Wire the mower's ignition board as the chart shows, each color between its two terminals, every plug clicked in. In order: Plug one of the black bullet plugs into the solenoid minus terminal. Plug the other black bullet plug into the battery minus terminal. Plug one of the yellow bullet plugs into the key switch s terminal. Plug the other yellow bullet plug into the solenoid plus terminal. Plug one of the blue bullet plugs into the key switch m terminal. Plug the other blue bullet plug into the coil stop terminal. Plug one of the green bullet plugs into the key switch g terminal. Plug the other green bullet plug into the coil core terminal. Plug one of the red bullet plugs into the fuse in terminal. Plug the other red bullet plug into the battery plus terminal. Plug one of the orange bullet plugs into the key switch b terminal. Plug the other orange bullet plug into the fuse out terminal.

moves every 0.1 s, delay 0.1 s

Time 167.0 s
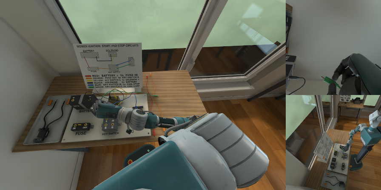C558 R446613300443525578419468451000t518536607i518557608m507545563r490543556l478542551e573626274 E471557

R514542472505506478500
R513537482503506480500
R510529489501505484500
R507521492500504488500
R505511496500502493500t500505498i501494496
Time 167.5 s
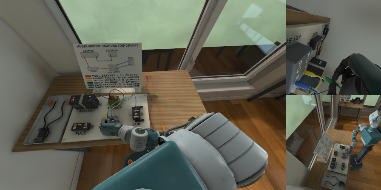C558 R453630290460536584409498458000t518536607i518557608m507545563r490543556l478542551e574627266 E471557

R502504498t500503499i501496497
R500501499t500502499i501497498m500499501r500500501l500500501
Rm500499502r500499502l500499502
Rm500499503
Rr500499502
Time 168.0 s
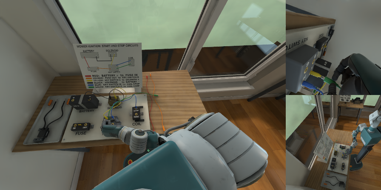C558 R454632290461537584409500458000t518536607i519556608m507544565r490542558l478541553e574627266 E471557

hold
R499500500
hold
hold
R499500499
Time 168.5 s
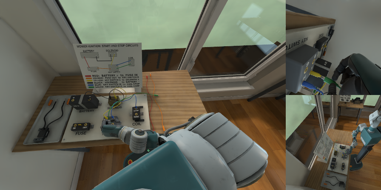C558 R454632290461537584409500458000t518536607i519556608m507544566r490542559l478541553e574627266 E471557

hold
hold
hold
hold
hold
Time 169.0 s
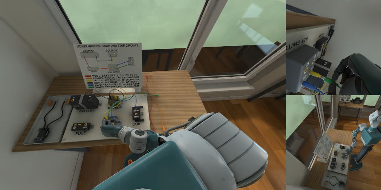C558 R454632290461537584409500458000t518536607i519556608m507544566r490542559l478541553e574627266 E471557

hold
hold
hold
R498510498507501498500t500503499i500496498m500500501l501500501
R497519497512501496500t500505498i500495497m500500499r500500499l501500500
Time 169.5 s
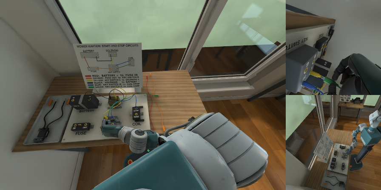C558 R453633290462535586409502459000t518536607i519556608m507544566r490542559l478541553e573628265 E471557

R497521495510500496500t500506497i501494496m500501498r500501498l500501499
R499515497t500505497i501495497l500501498
R500511499t500506497i501494497m500501498r500501498
R500507500l500500499
hold
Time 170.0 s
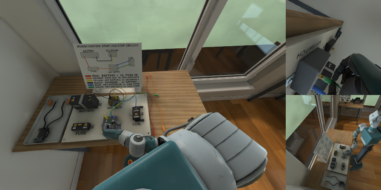C558 R453640289463528588409509459000t518536607i519556608m507545564r490543557l478542552e574628261 E471557

hold
hold
hold
hold
R499500500
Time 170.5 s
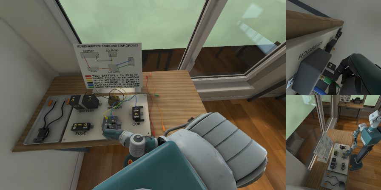C558 R453640289463529588409509459000t518536607i519556608m507545564r490543557l478542551e574628261 E471557

hold
hold
hold
hold
hold
